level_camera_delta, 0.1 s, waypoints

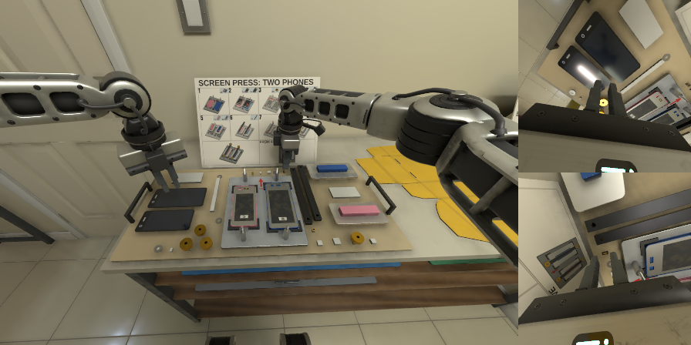R 88 362 457, 0 100 0, 0 0 -100, 21. L -215 300 295, 0 100 0, 83 0 56, 14. Base. Camera 1229, 0 66 75, 100 0 0

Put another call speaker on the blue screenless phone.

R496528499500499500500 L501500500500501500500 B500500500
